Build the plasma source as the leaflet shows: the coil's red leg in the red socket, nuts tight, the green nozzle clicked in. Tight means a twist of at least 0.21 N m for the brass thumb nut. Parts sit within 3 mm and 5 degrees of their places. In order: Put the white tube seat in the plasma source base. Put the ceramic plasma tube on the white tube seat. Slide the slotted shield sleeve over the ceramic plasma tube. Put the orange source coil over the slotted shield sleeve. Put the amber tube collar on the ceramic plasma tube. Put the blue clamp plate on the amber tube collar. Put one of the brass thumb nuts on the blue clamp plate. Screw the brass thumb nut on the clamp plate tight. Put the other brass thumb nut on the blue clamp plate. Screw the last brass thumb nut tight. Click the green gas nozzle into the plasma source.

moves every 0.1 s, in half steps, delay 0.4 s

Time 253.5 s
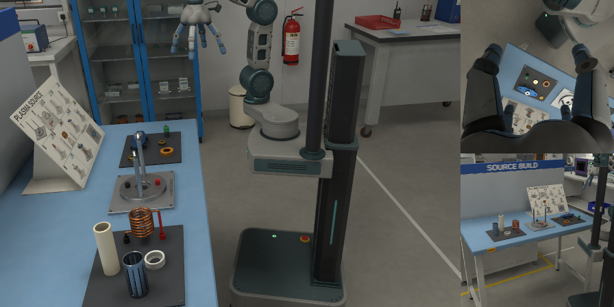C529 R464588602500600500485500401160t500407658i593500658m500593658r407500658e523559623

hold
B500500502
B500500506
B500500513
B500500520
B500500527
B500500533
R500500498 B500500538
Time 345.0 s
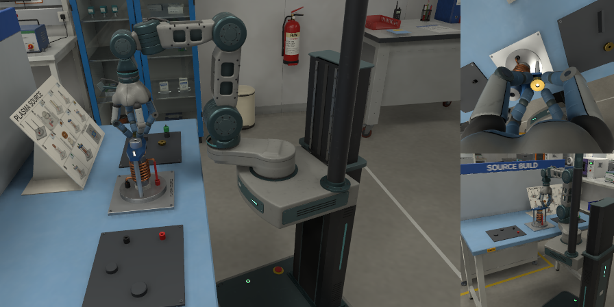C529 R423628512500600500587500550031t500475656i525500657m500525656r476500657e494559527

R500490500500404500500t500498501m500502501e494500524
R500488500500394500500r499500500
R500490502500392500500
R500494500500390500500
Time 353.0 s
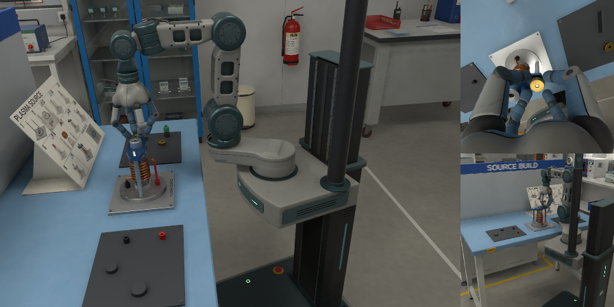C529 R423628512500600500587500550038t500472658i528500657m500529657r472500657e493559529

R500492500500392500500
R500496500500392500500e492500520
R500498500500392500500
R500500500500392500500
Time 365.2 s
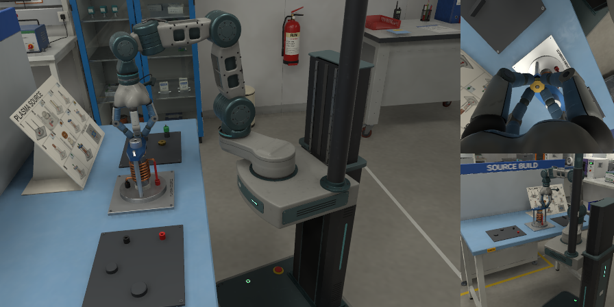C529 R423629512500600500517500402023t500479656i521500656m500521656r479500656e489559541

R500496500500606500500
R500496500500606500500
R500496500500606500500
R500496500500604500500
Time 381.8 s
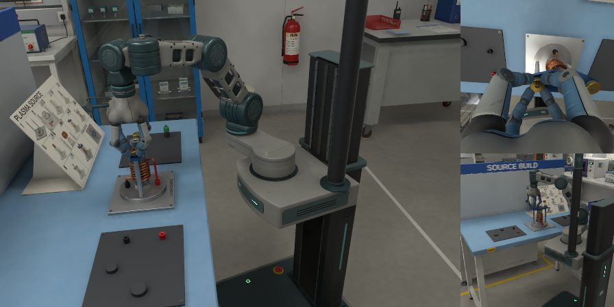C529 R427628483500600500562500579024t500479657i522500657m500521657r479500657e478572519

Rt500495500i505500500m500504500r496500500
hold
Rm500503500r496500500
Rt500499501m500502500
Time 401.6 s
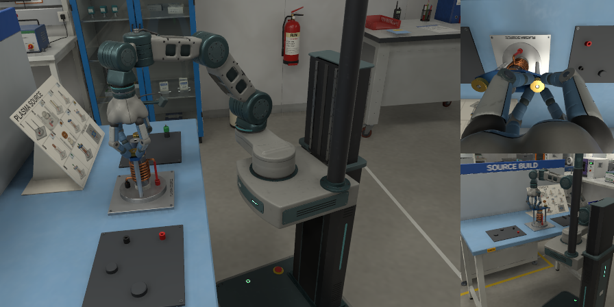C529 R427629483500600500432500427024t500479657i522500657m500522657r478500657e479572531

R500500500500608500500
R500500498500608500500
R500500500500606502500
R500500500500606502500
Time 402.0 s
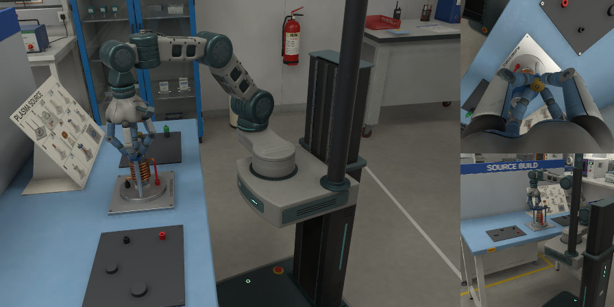C529 R427629483500600500400500497024t500479657i522500657m500522657r478500657e482572529

R500500500500608500500
R500500498500608500500
R500500498502606500500
R500500500502606500500
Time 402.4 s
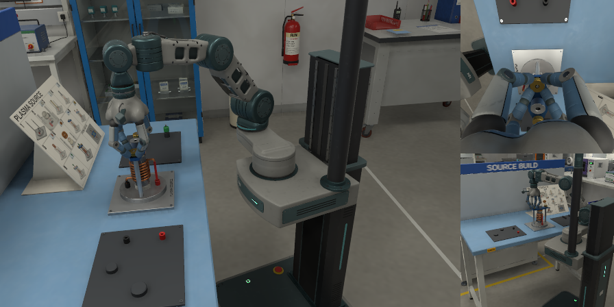C529 R427629483500600500427500569024t500479657i522500657m500522657r478500657e482573526

R500500500502608500500
R500500500502608500500
R500500500502608500500e490498488
R500500500502600500500t500504498i494500497m500493497r507500497e494498494
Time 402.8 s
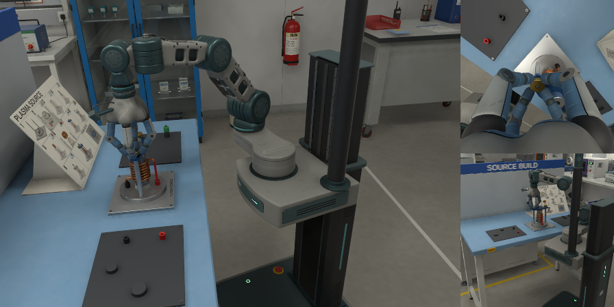C529 R427629483500600499497501600024t500479657i522500657m500522657r478500657e481573522

R500498500500564500500t500501499i498500499m500498499r502500499
Rt500499500i501500500m500501500r499500500
R500496500t500497500i503500500m500503500r497500500
Rt500495500i505500500m500505500r495500500
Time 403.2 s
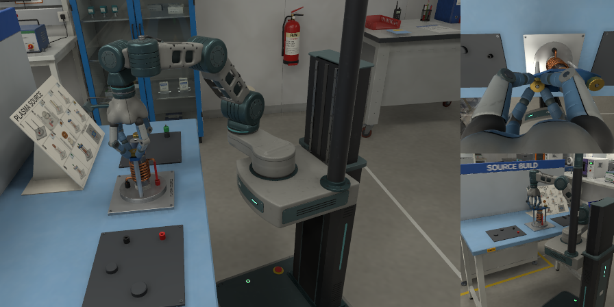C529 R427629483500600500569500572024t500479657i522500657m500522657r478500657e478573519

Rt500495500i506500500m500505500r494500500
Ri503500500r496500500
hold
R500498500502476500500
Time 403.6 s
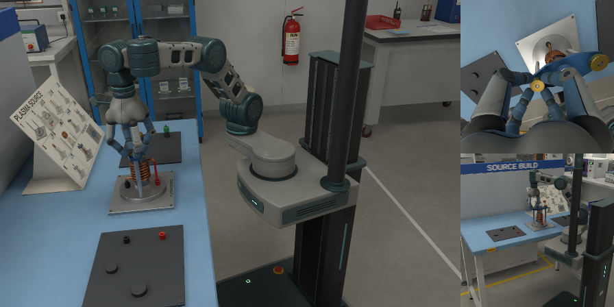C529 R427628483500600500587500550028t500477657i524500657m500524658r477500658e478572518

R500492500500434500500
R500486500500404500500
R502484502500394500500
R500488500500392500500
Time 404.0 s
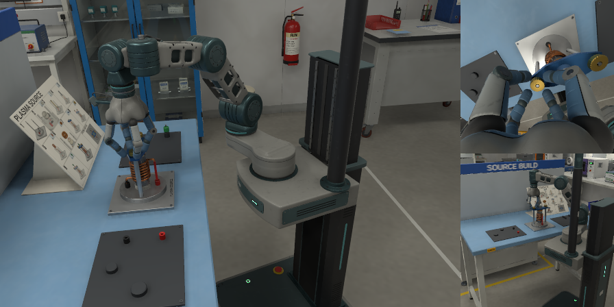C529 R427628483500600500586500550038t500472657i528500657m500528658r472500658e478572518

R500494500498392500500
R500496502498394500500
R500498502498394500500
R500498498500392500500
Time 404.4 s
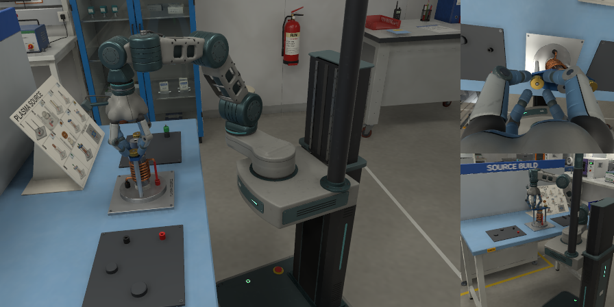C529 R427626483500600501543499590038t500472657i528500657m500529658r472500658e479569522

R500498500500392500500
R498498500500394498500
R498498500498398498500
R498498498498398500500
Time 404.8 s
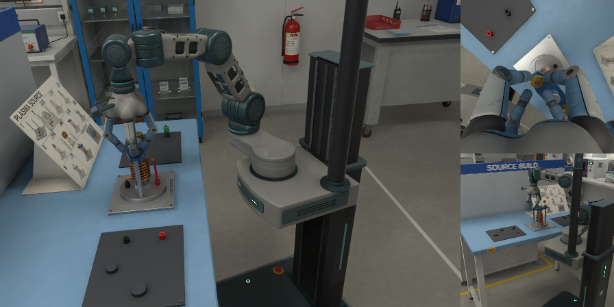C529 R427625483500600500466500594038t500472657i528500657m500529658r472500658e481569526

R500496502500394500500
R500496502500392500500e488506510
R498498500500394500500
R500502502500394500500
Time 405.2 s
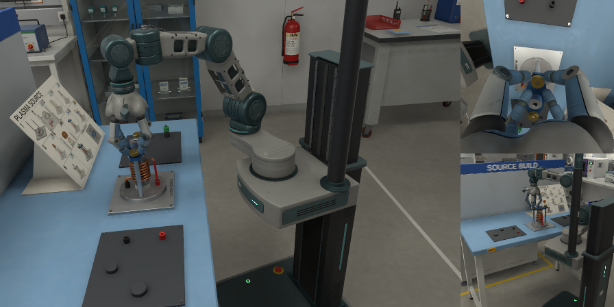C529 R427626483500600500410500543038t500472657i528500657m500529658r472500658e482568529

R500504498500394498500
R500504498500392498500
R500502500500392500500
R502500502500394500500
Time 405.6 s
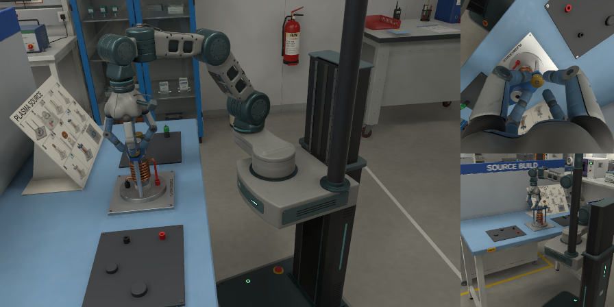C529 R427625483499600500405500468038t500472657i528500657m500529658r472500658e480570531

R500500500500394500500
R498502498500392498500
R500502500500392498500
R500504500500394500500
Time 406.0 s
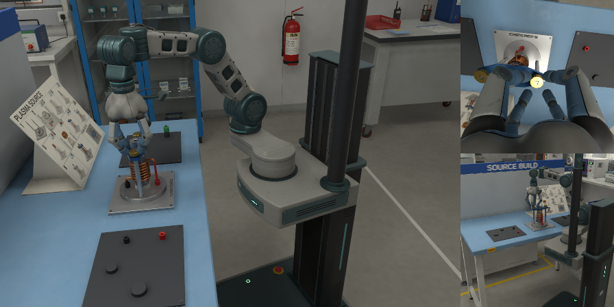C529 R427625483500600500457500410038t500472657i528500657m500529658r472500658e477570531

R500508502502394500500
R500514500502392500500
R500516500500392498500e488512496
R500514500500414498500t500504500i496500500m500495500r505500500e500512502
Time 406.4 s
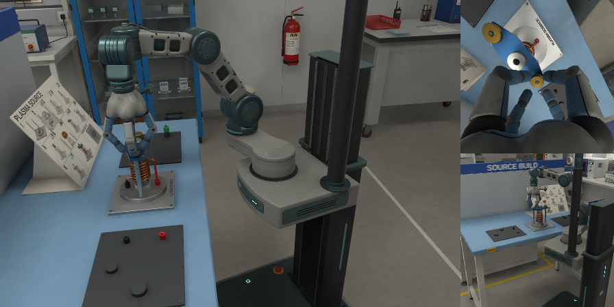C529 R427625483500600500533500406038t500472657i528500657m500529658r472500658e473569530

R502508502500454500500
Rt500504500m500495500r505500500
Rt500504500i496500500m500495500r504500500
Ri496500500
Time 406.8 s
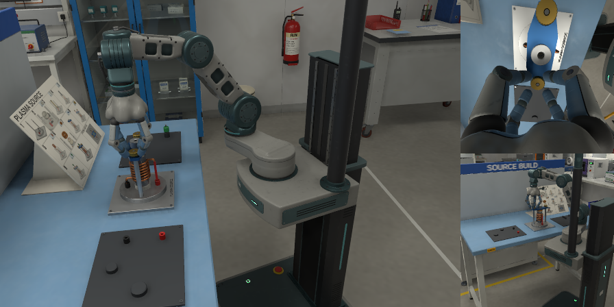C529 R427628483500600500590500457038t500472657i528500657m500529658r472500658e468571529

Rt500503498i496500498m500494497r506500497
Rt500506497i491500496m500489495r511500495
R500500500500504500500t500507496i489500494m500487493r513500493
R500500500500538500500t500511495i484500492m500482491r518500491
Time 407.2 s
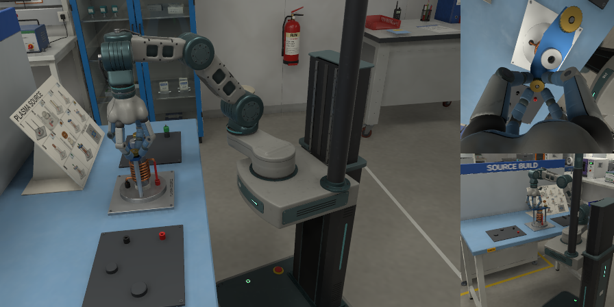C529 R427629483500600500597500476028t500477657i524500657m500523658r477500658e469573529

R500500500500578500500t500513493i480500489m500478488r522500488
R500498500500600500500t500514493i478500488m500476487r523500487
R500498500500606500500t500516492i475500486m500473484r526500485
R500498500500606502500t500518491i473500484m500471482r529500483
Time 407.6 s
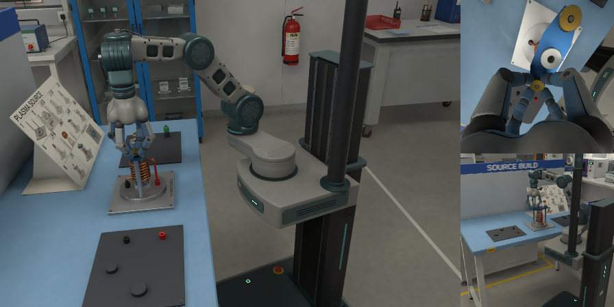C529 R427629483500600500596500472024t500478656i522500656m500521657r479500657e469573529

R500498500500604502500r529500482
R500498500500604500500
R500498500500604500500
R500498500500604500500
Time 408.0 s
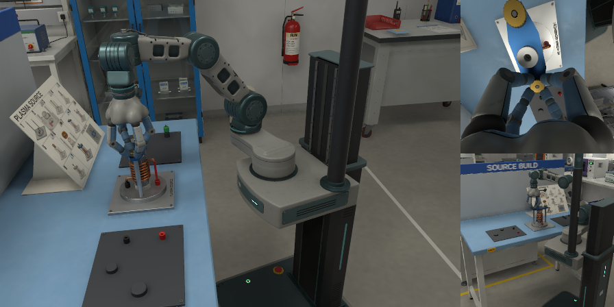C529 R427629483500600500554500416023t500479656i521500656m500521657r479500656e472572530

R502498500500604502500
R502498500500604502500
R502498500500604500500
R502498498500604500500
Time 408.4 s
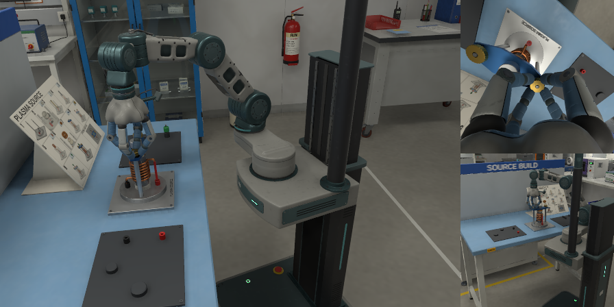C529 R427629483500600500481500402023t500479656i521500656m500521657r480500656e476573531

R500498500500604500500
R502498500500604500500
R500498500500604500500
R500498500500604500500
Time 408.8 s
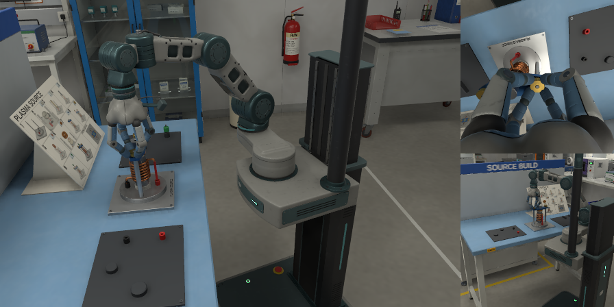C529 R427629483500600500418500442023t500479656i521500656m500521657r479500656e480573530

R500498498500604500500
R500498498500604500500e498494478
R500498498500604502500
R500498498502604502500
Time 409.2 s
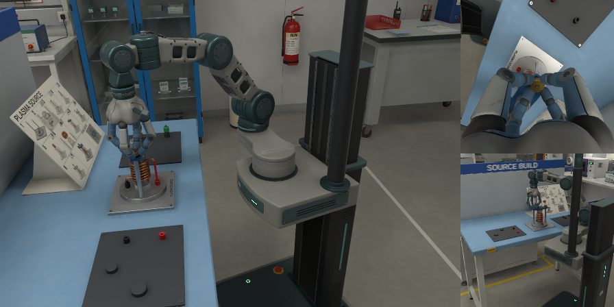C529 R427629483500600500401500515023t500479656i521500656m500521657r479500656e482573529

R500498498502604502500
R500498498500604500500
R500498498500602500500
R500498498502592500500
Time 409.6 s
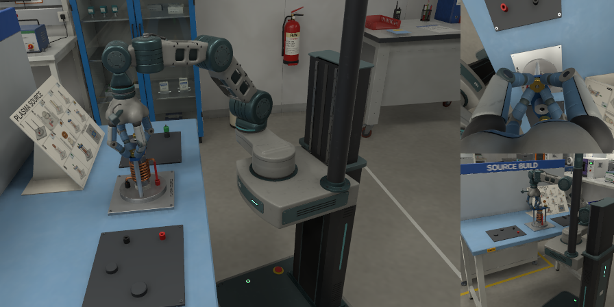C529 R427629483500600500439500579023t500479656i521500656m500521657r479500656e482574525

R500498498502578500500
R500498500500564502500
R500498500500554502500
R500498498502542500500
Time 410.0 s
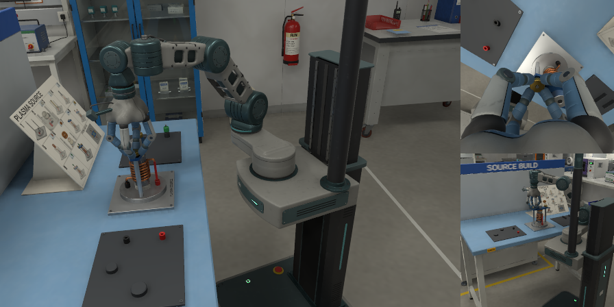C529 R427629483500600499510501600023t500479656i521500656m500521657r479500656e480573521

R500498498502530498500e498492502
R500498500500516500500
R500498500
R500498500500504500500
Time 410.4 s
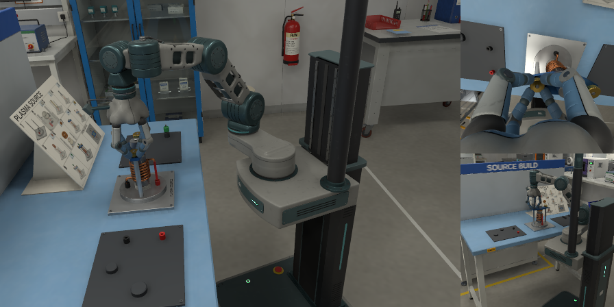C529 R427629483500600500551501586023t500479656i521500656m500521657r479500656e478573519

hold
hold
Rt500510495i484500492m500483491r517500491
Rt500501499i498500499m500498499r502500499
